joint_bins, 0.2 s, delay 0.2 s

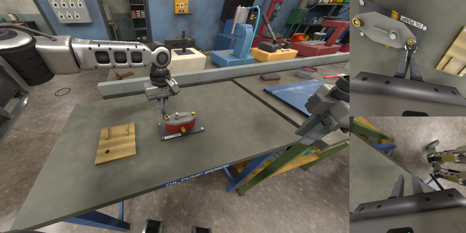R joints 94 74 -76 121 -80 104 154, 349 -310 144, 0 0 -100, -96 27 0, 20. L joints 102 26 -103 86 101 -84 88, 485 101 81, -1 1 -100, -49 87 1, 13. Torso joints 394. Base. Head 7 43. Camera 122 10 392, 72 8 -69, 11 -99 0

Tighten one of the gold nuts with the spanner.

128 128 128 128 128 128 128 47 128 128 128 128 128 128 128 0 128 128 128 128 128 128
